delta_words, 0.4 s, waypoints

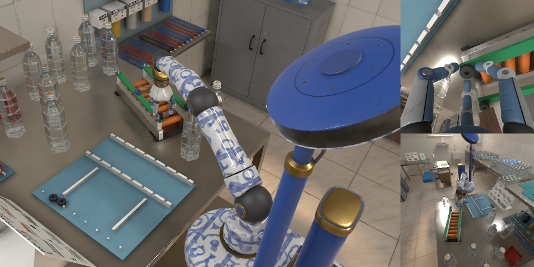R -67 1063 1315, -1 100 0, 30 0 95, 38, tips 0 -27 147, 23 13 146, -23 14 147. Base. Camera 1200, 6 66 75, 100 -9 0

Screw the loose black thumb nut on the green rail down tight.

R up 1 away 1 tipaway 1 ccw 55 open 1t500499500i500500500m500500500 B500500500
